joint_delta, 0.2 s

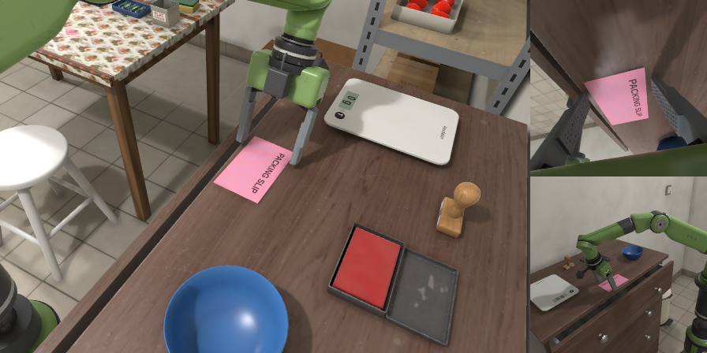R joints -52 56 51 -47 109 111, 340 357 966, -1 -35 -94, 100 -4 0, 86. Camera 507 -80 1384, -25 65 -72, 89 44 9

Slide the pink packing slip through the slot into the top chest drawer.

R500502506506488507500
